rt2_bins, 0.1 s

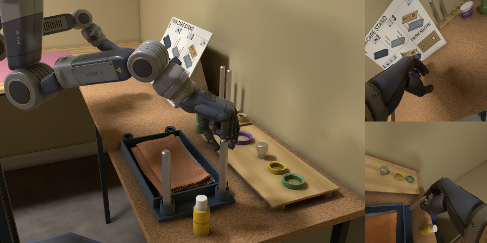R 435 -447 150, 17 -10 -98, 85 -49 19, 7, tips 15 32 125, 16 64 125, 7 45 63, -10 43 56, -22 42 51. L 362 261 111, 0 0 -100, -100 1 0, 34, tips 15 -22 125, 21 -71 125, 4 -72 125, -13 -72 122, -28 -74 109. Base. Camera 101 -1065 521, 33 85 -41, 93 -37 -1

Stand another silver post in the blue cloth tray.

0 128 128 138 128 128 128 224 128 127 128 128 129 128 128 128 128 128 128 128 128 128 128 128 128 128 128 128 128 164 128 128 128 128 128 128 128 128 128 128 128 128 128 128 128 128 128 128
